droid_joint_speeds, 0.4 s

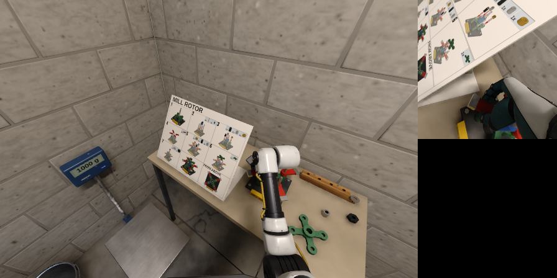R joints 20 3 104 6 -87 -2, 524 -231 118, -2 3 -100, 100 7 -2, 23, tips 15 28 124, 23 65 126, 7 65 125, -10 43 57, -22 41 52. Torso joints 434. Base. Camera 78 -7 696, 76 -3 -65, -4 -100 0

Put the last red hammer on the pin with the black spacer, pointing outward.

[0.05, 0.00, 0.08, -0.02, -0.14, 0.00, 0.72, -0.004, -0.025, 0.003, 0.001, 0.017, 0.002, 0.000, 0.016, 0.003, 0.000, 0.000, 0.000, 0.000, 0.000, 0.000, 0.000, 0.000, 0.000, 0.000]
